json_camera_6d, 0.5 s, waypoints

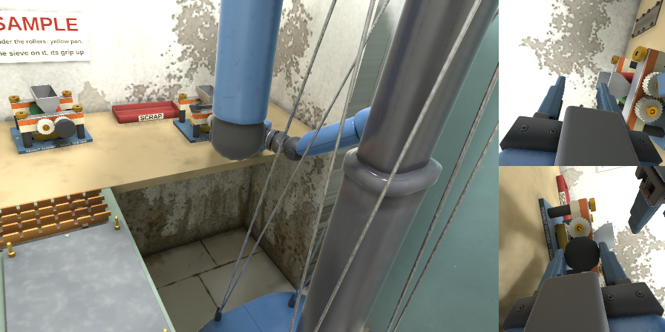R -49 -133 1174, -85 -36 39, 13 -85 -51, 53. L -85 -251 1112, -14 -55 82, -7 83 55, 52. Base. Camera 572, 12 -85 -51
{"right": {"position": [-0.049, -0.133, 1.174], "rotation": [-0.517, 0.386, -0.764, 0.126, -0.848, -0.514], "gripper": 0.053}, "left": {"position": [-0.085, -0.251, 1.112], "rotation": [0.988, -0.020, 0.156, -0.070, 0.832, 0.550], "gripper": 0.052}, "base": [0.000, 0.000, 0.000]}

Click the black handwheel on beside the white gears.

{"right": {"position": [-0.055, -0.138, 1.183], "rotation": [-0.524, 0.383, -0.761, 0.126, -0.848, -0.514], "gripper": 0.044}, "left": {"position": [-0.085, -0.251, 1.112], "rotation": [0.988, -0.020, 0.156, -0.070, 0.832, 0.550], "gripper": 0.052}, "base": [0.000, 0.000, 0.000]}
